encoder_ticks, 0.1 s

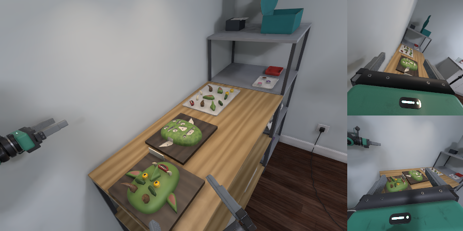R joints -53 44 34 119 -33 41 -121, 379 -425 394, 76 64 -9, 63 -69 37, 110. L joints -5 9 -22 117 -13 -25 -147, 576 92 359, 95 -30 -7, -27 -93 23, 110. Torso joints 928. Base. Camera 233 -490 688, 76 32 -57, 30 -95 -13
1441,2553,2433,3403,1678,2511,670,110,1992,2155,1792,3385,1895,1767,373,110,928,0,0,2048

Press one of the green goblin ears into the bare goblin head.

1417,2553,2439,3423,1623,2418,669,110,1992,2155,1792,3385,1895,1767,373,110,928,0,0,2048
